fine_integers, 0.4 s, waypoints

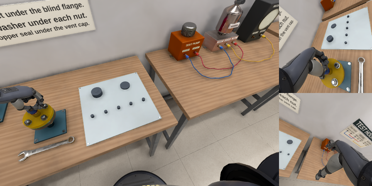R 479 -292 509, 0 0 -100, 100 0 0, 96, tips 15 -12 123, 21 106 124, 4 106 125, -13 107 122, -28 104 102. L 463 354 153, -4 4 -100, -78 63 6, 0, tips 17 -49 116, 23 -56 122, 5 -53 119, -10 -40 63, -21 -40 57. Camera 124 -13 607, 60 -10 -79, -17 -99 0
47880,-29238,50893,-22209,-22203,4,9600,1494,-1203,12306,2111,10564,12424,395,10632,12533,-1255,10667,12163,-2814,10435,10223,46277,35425,15306,13418,-28143,-811,0,1700,-4923,11558,2258,-5617,12180,538,-5291,11855,-998,-3994,6294,-2140,-3950,5679

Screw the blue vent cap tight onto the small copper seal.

47811,-29283,50904,-22223,-22198,1,9600,1492,-1200,12307,2112,10562,12425,393,10631,12533,-1256,10666,12164,-2815,10434,10224,46322,37416,15037,13510,-28340,-94,3506,1297,-1757,12537,2356,-6882,12498,596,-6889,12489,-1001,-3999,6556,-2138,-3951,5928
